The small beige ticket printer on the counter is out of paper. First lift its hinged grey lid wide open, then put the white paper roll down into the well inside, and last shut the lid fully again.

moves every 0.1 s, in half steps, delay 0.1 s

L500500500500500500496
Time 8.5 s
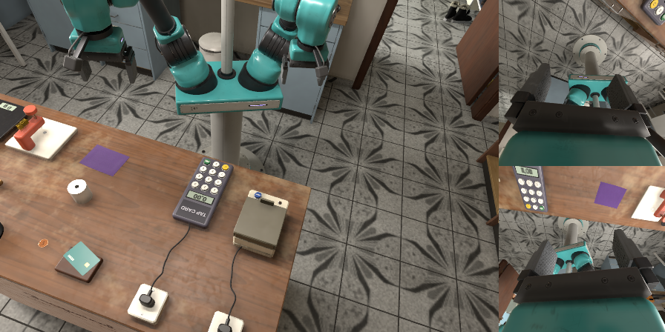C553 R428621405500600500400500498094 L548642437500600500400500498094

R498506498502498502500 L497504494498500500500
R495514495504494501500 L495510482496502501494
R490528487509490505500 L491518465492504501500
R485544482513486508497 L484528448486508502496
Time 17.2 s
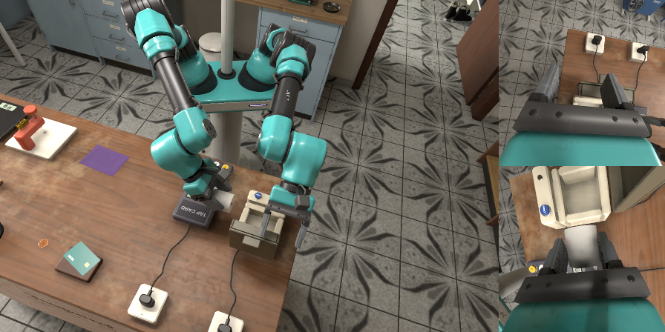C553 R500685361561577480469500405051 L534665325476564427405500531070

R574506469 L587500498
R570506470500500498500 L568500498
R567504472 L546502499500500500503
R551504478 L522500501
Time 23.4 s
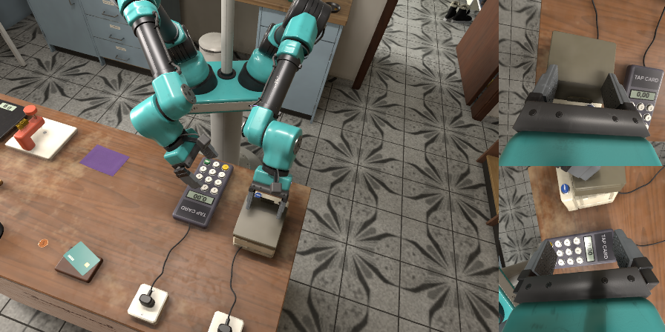C553 R484673377561577480469500405094 L524689356482581444405500531073

L501524508
L501518504
hold
L500512500
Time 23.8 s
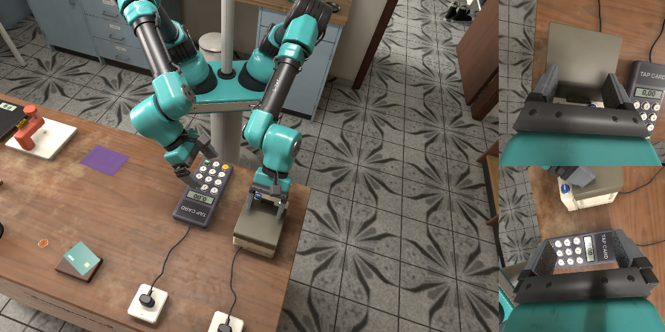C553 R484673377561577480469500405094 L524691357482581444405500531073

L500510500
L502502502
L503490506502500500505
L504470512
L505450518500500500509
L508440525
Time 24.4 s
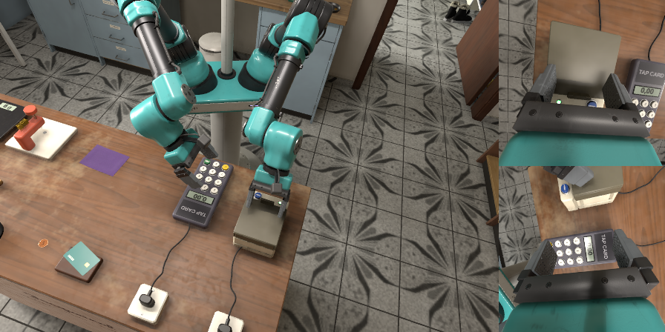C553 R484673377561577480469500405094 L525687359482582445405500531082

L511436531500500500507
L513430534
L513432536
L510450527
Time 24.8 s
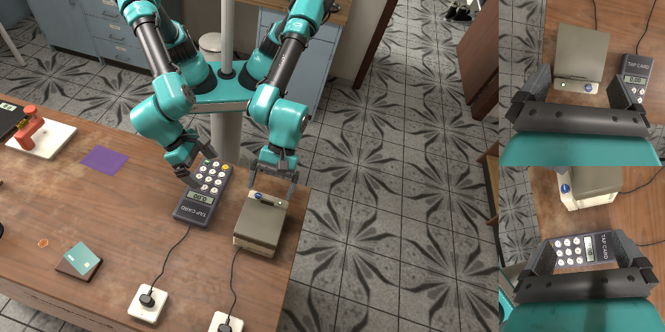C553 R484673377561577480469500405094 L527672366482581445405500531094

L507466517
L501482508
hold
L500502500
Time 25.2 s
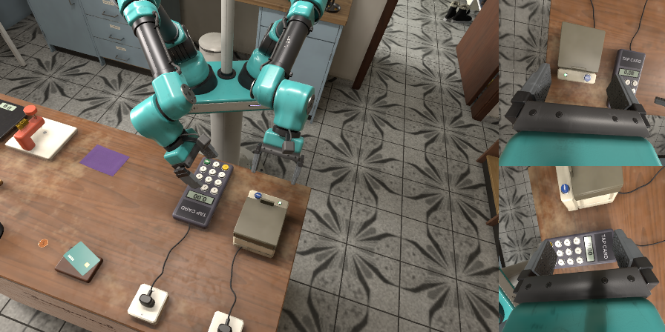C553 R484673377561577480469500405094 L528666369482581445405500531094

hold
hold
hold
hold
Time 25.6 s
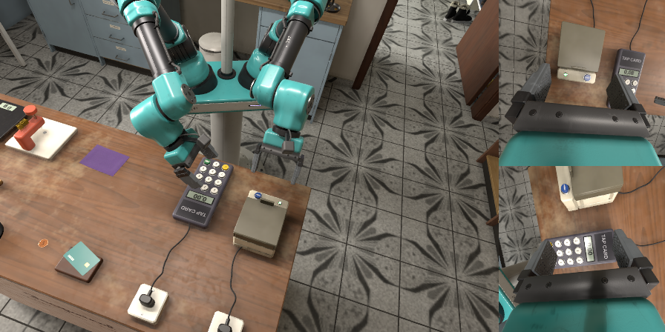C553 R484673377561577480469500405094 L528666369482582445405500531094

hold
hold
hold
hold
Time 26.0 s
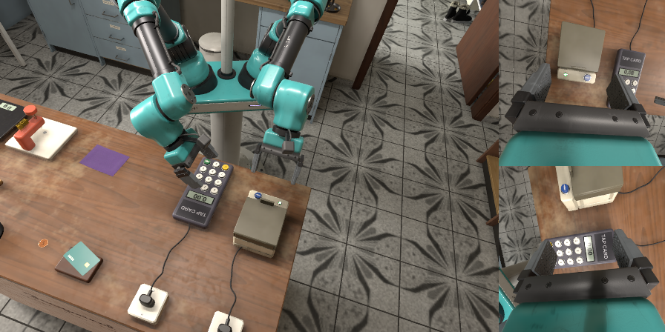C553 R484673377561577480469500405094 L528666369482582445405500531094

done
